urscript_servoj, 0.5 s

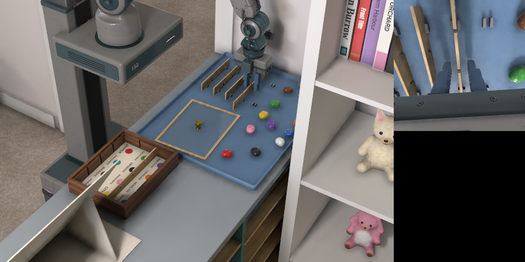R joints -16 38 -7 113 9 29 93, 520 88 29, 0 0 -100, 100 0 0, 25. Torso joints 493. Base. Camera 1302 -1418 1291, -42 63 -65, 84 55 0
servoj([-0.2837, 0.6654, -0.1192, 1.9708, 0.1568, 0.5087, 1.6188])
rq_move(196)
set_torso([0.493])
set_base([0.000, 0.000, 0.0000])

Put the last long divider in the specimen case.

servoj([-0.2799, 0.6881, -0.1144, 1.9704, 0.1628, 0.4839, 1.6139])
rq_move(254)
set_base([0.000, 0.000, 0.0003])
